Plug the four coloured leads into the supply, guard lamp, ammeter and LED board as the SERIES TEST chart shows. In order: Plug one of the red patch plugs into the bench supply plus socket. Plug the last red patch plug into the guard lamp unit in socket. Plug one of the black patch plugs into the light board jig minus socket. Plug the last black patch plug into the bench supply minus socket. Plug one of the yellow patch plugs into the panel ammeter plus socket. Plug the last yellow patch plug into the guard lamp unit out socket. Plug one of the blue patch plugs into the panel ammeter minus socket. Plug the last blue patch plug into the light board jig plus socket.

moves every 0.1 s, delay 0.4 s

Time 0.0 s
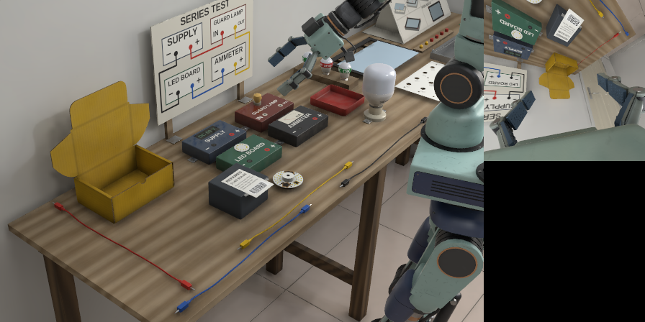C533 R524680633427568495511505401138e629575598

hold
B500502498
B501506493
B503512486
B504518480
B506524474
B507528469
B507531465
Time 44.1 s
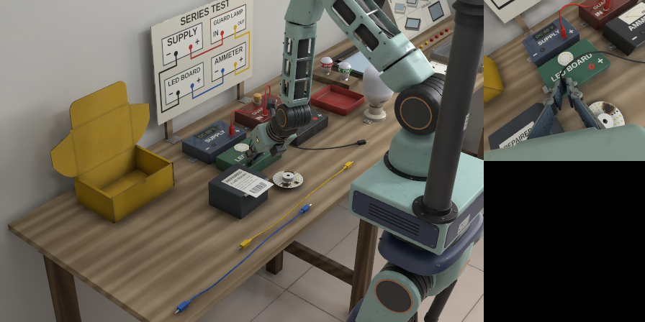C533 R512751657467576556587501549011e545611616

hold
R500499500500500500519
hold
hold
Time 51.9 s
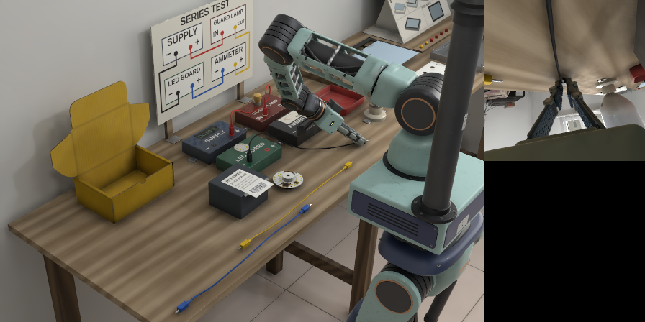C533 R591761698572564527465500594011e528652622

R473472497510502514500e501467475
R470475498510503515500e504468477
R467476498509503515500
R466478498509503515500
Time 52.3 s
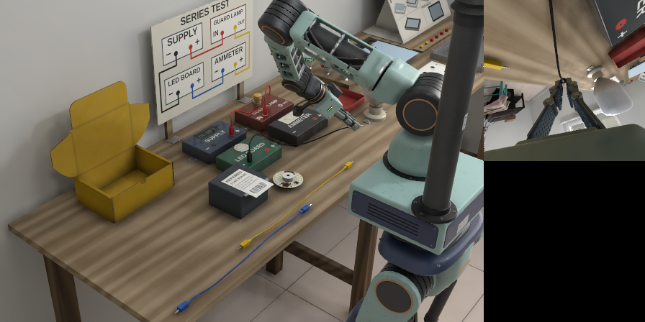C533 R584746698562570535468482593011e527636614

R464481500509504515500
R463483501509504515500
R461484503509503516500
R462485503508503516500
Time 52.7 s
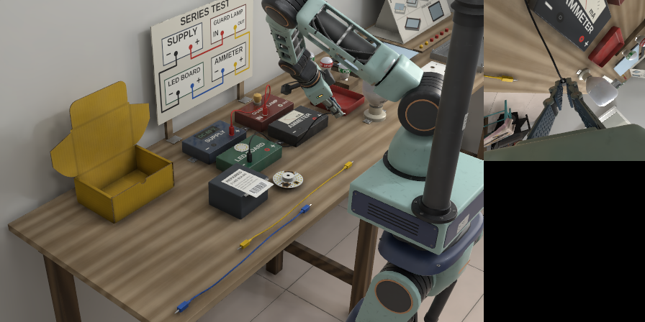C533 R571735696547576544478462590011e529622604

R463485504507503516500
R464485505507502516500
R464485505507503517500
R466485503506503517500
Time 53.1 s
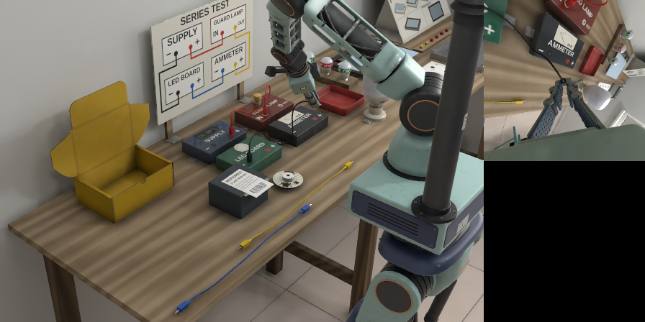C533 R554727697531579553494446584011e531613596

R466486501504503517500
R467488498503503517500
R466490495501503518500
R464493492500503518500
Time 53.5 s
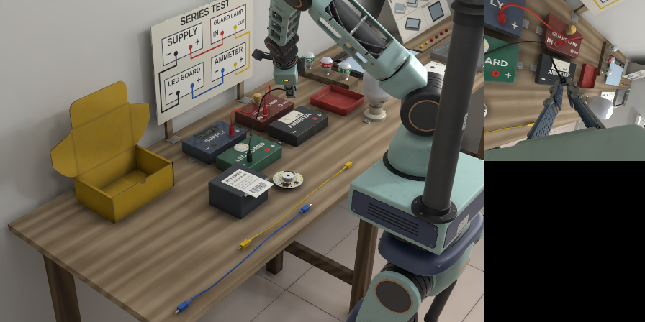C533 R538720699513579560512439578011e534607592

R464497489499504517500
R463501486498504518500
R465505484496504518500
R467509483495503517500
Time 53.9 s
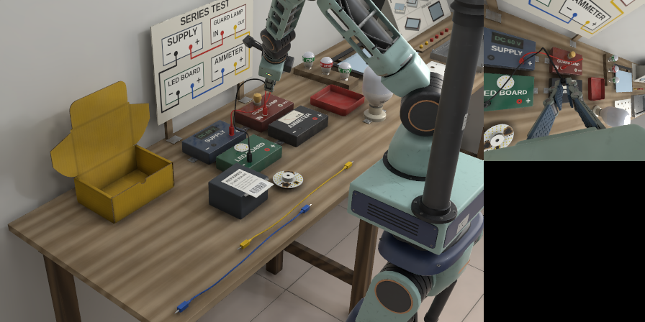C533 R523715698496578563532442575011e540601591

R468514482493503517500
R469519482492502516500
R471524483490502516500
R474528484489501515500
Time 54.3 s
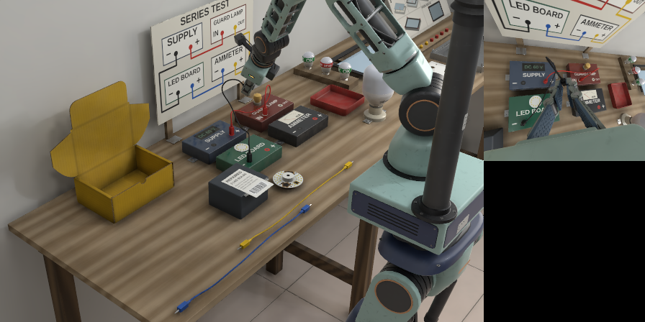C533 R507716691479577560551456574011e544598593

R478532485489500514500
R482533487490500512500
R488530492492501509500
R494523496495500505500
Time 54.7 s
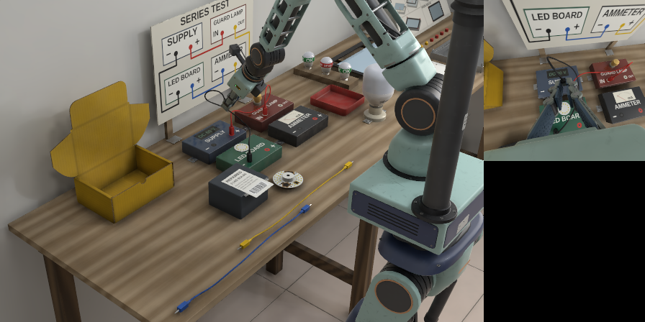C533 R494726684463577552562479575011e549599605

R499515498
R501508499499500500500
hold
R500501500
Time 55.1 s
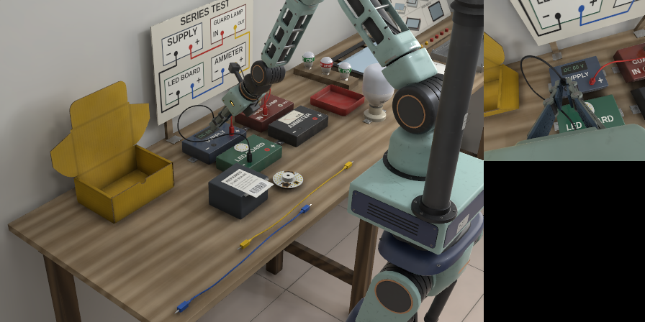C533 R487739679452577543565498576011e555607623

hold
hold
hold
hold
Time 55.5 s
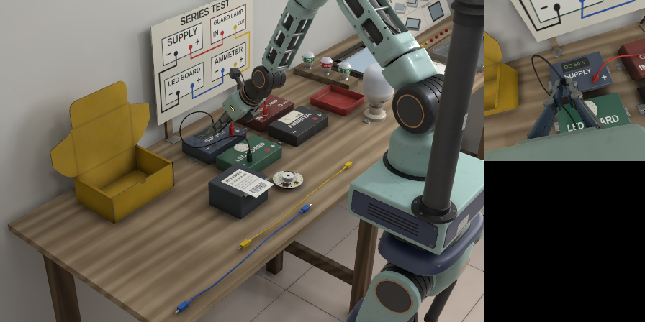C533 R487742679452577542565500576011e555610626

hold
R500503500500500501500
R500506500501500502500
R500509500501500503500
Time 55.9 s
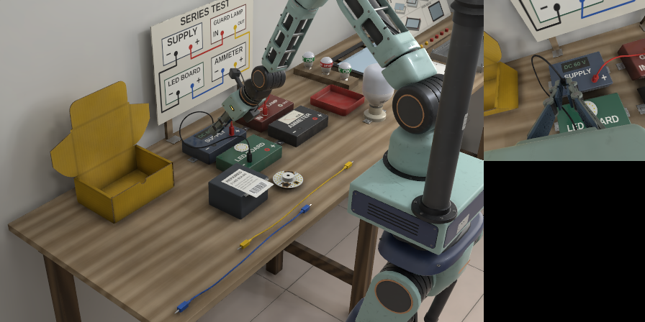C533 R487742679452577542565500576011e555611626

R500510500
R501510500500499501500
R501510500
R500507500
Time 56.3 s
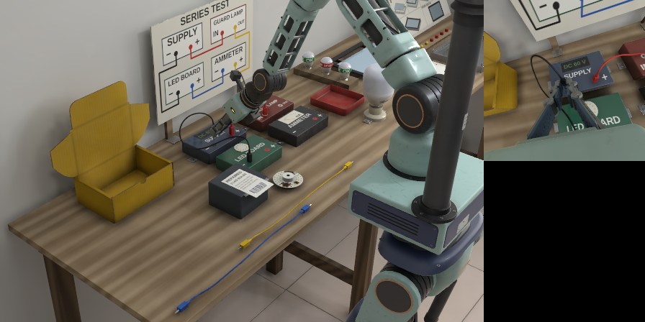C533 R487744679450576542565500576011e555612627

R499505500
hold
hold
R500505500
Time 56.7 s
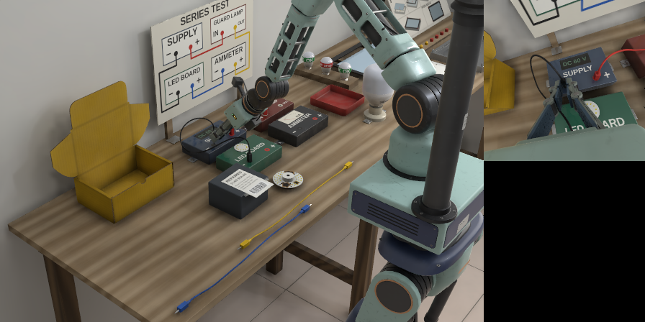C533 R487748679449575542565501576011e556616631

R500508500
R500510500
R500511500
R500513500
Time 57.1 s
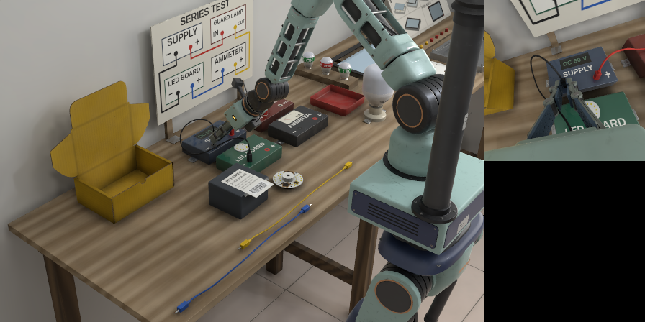C533 R487749679448575542565501576011e555616631

R500515500
R499515500
R500513500
hold
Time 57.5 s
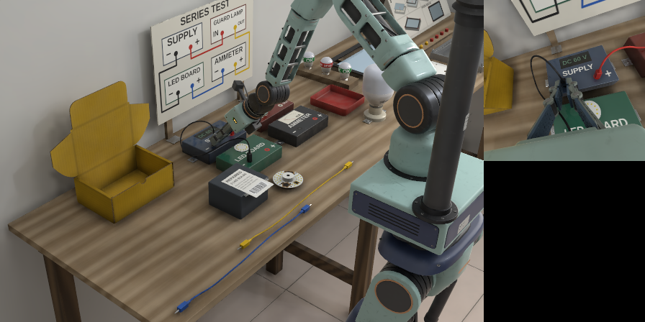C533 R487750679448574543564501576011e555618632

R500514500
hold
hold
R500510500
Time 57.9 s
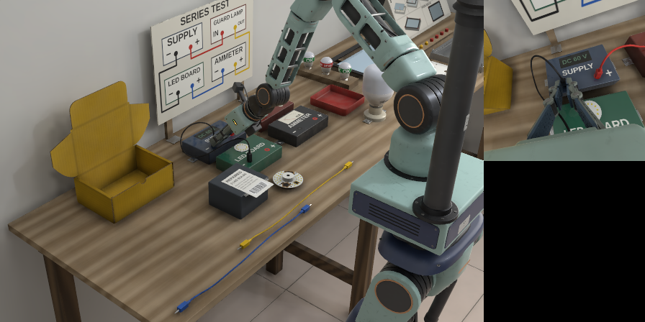C533 R487751679447573543564501576011e554619633

R500507500
R500504500
R500501499
R500499499
R500498499
R500498499500500500500
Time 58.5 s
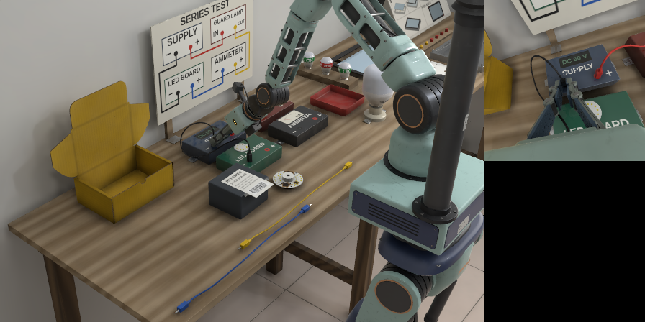C533 R487751679448574543564501576011e554619633

hold
hold
R500500500
hold
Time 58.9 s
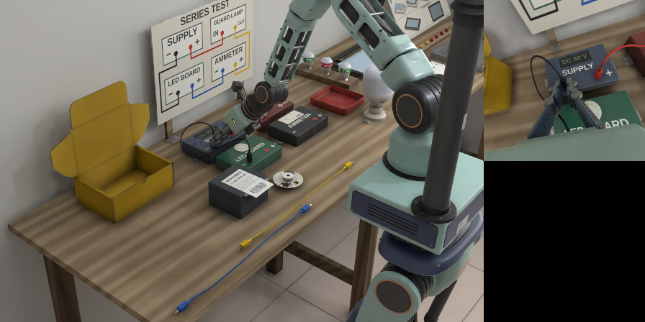C533 R487751679449575542565501576011e554618632

hold
hold
R500500500500500500519
hold
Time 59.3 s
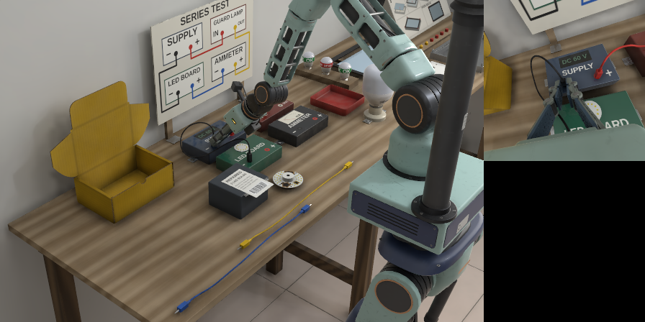C533 R487751679449575542565501576011e554618632

hold
hold
hold
hold
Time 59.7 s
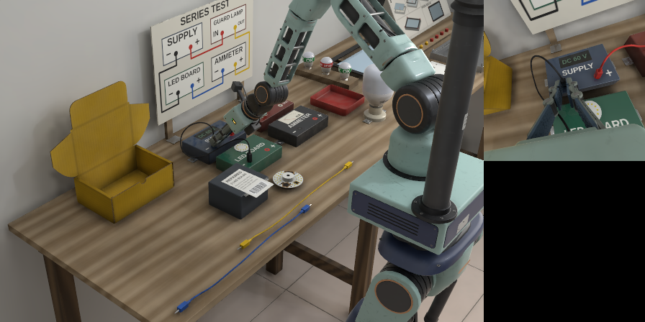C533 R487751679449575542565501576015e554618632

R501497499
R504490496
R509481495501499499500
R516470496503497497500
R522462498505494495500
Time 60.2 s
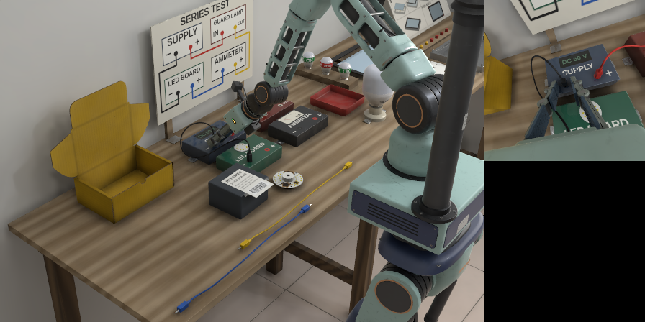C533 R487751679449575542565501576030e554618632

R526458503506491492500
R528458506507489491500
R530457508507488491500
R530457508507487490500
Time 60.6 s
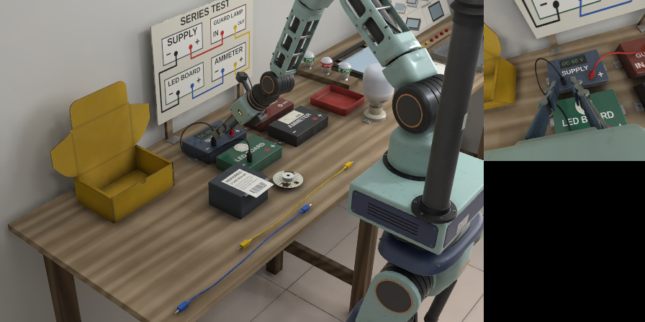C533 R492741677450575543562497578030e557611628

R529458507508487489500
R528460505509488489500
R527463503509488489500
R525467501509488488500
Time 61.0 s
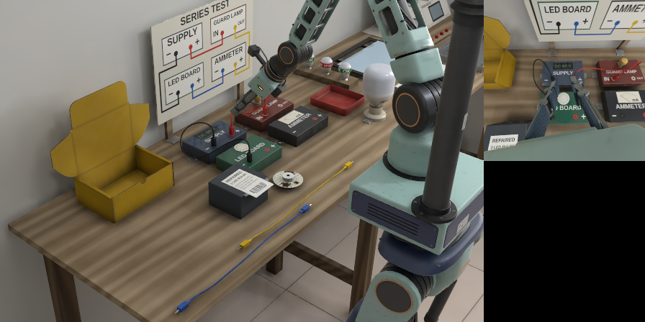C533 R505722680452577543547481586030e570595618

R523473498508490487500
R519478495508491487500
R518484493509492486500
R516490492508494485500
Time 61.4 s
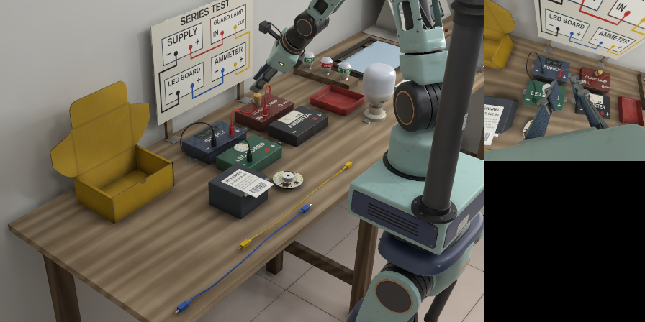C533 R518704681457579545525463589030e585584608

R513493491507497485500
R514498490507498485500
R514502489507499484500e492499487
R515506489506501482500
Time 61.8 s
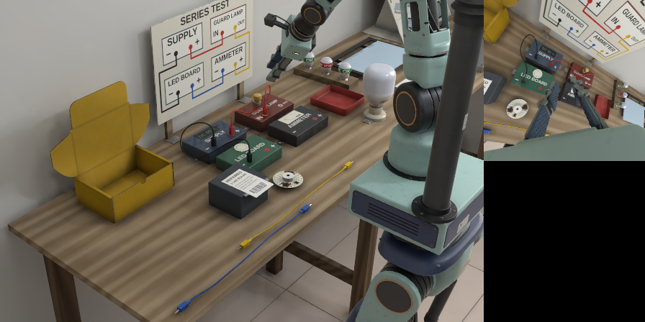C533 R526696679468580550504449586030e588579595

R516512488505502481500
R516517486503502482500
R519522485503503482500
R521527484502502482500
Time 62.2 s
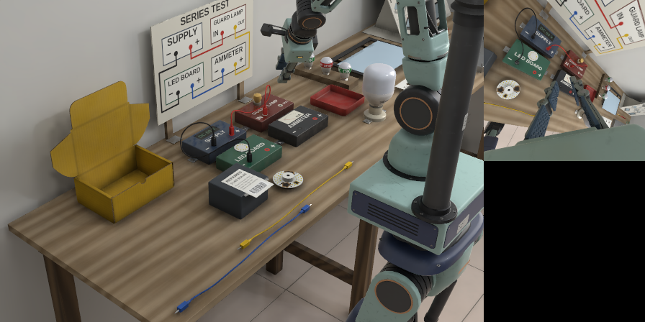C533 R533695674486581557488441580030e583578585

R522531485501500482500e465514506
R524532486500498482500
R525532487499496482500
R524530488498494483500
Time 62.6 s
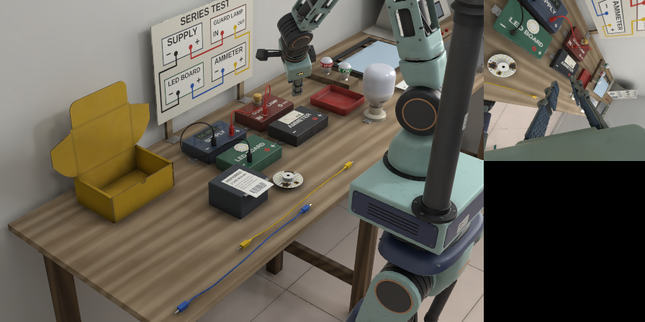C533 R541704668510578562475442577030e575580586

R523530489497493483500
R522529490496493484500
R522528492495492485500
R521528493494492485500
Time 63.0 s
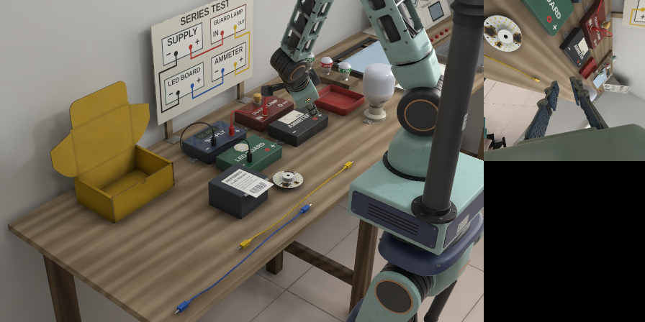C533 R551717662528573563456452576030e560587589

R522530493493492484500
R522532495493492485500
R520532497493493487500
R519533499493494488500
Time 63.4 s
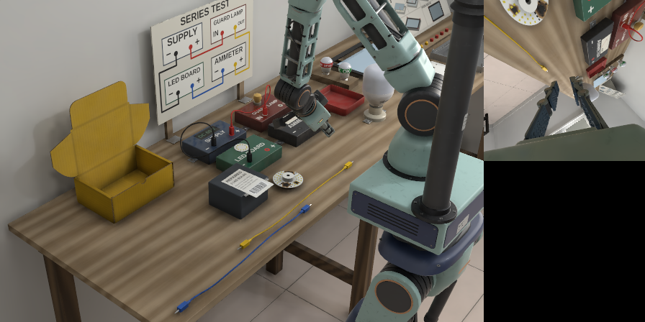C533 R561730658538568562438469572030e547596593

R514527502495496492500
R510522504497497495500
R504512503498499498500
R502504501
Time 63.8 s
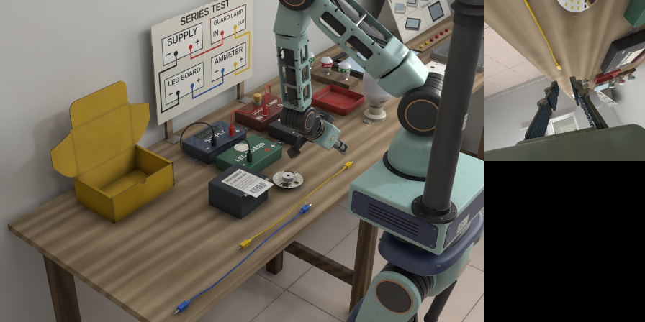C533 R570744656546565560425492566030e534610599

R500501500500500500500
R500500500
hold
hold
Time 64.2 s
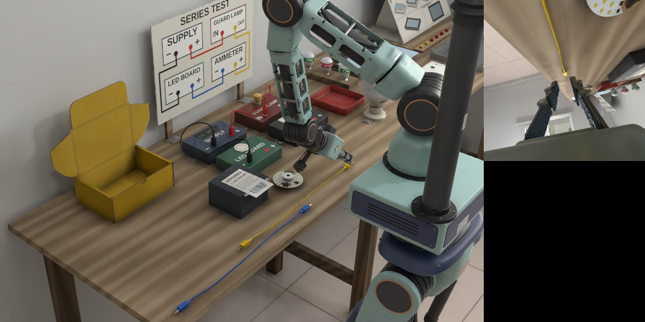C533 R574752657549564559423500564030e529621603

R503504506
R505509511
R507513514500501500500
R507516514
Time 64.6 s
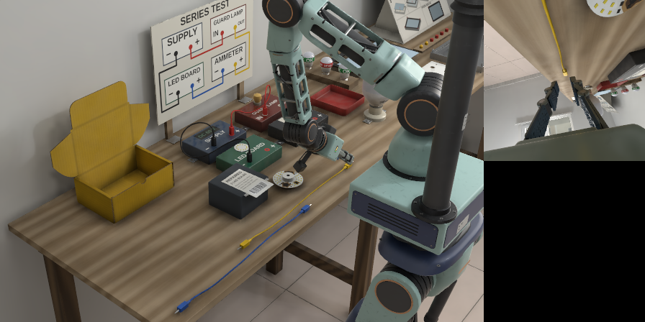C533 R574752657549564559423500564030e529621603

R506517512
R505517508
R502511503500500501500
R501505501
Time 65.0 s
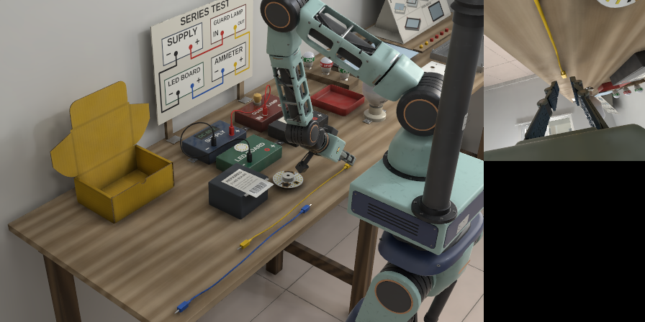C533 R576757662550564559423500564030e528625606

R500503500
hold
R500503500499500500490
R500503500499500500490
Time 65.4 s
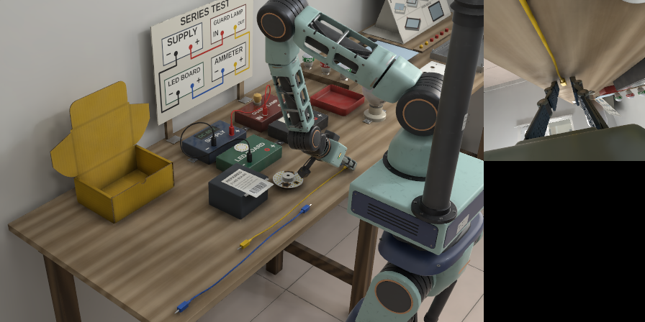C533 R578762665549564559424500564030e526632610

R500503500499500500490
R501503499499500500479
hold
hold
hold
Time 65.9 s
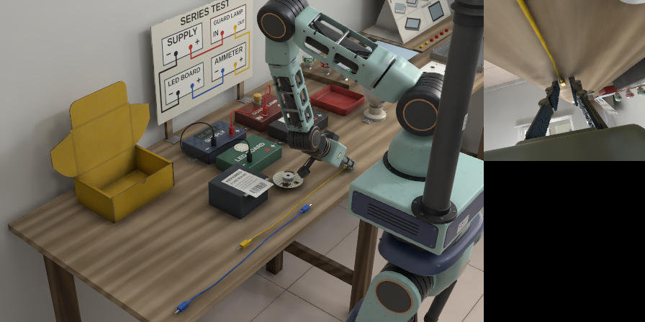C533 R578762665549564559423500564021e526632610

hold
hold
hold
R501495499
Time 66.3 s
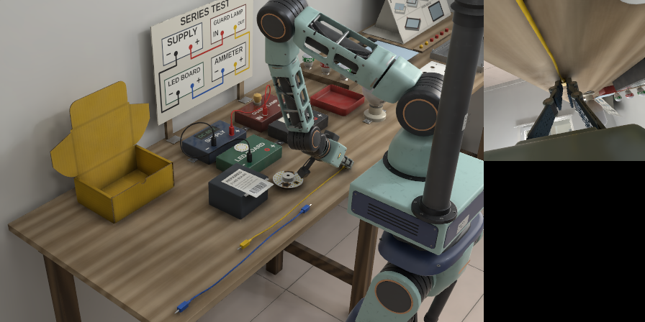C533 R578762665549564559423500564011e526632610

R502485500500502501500
R507471505503506505500
R513461509505511508500
R517458512505514510500
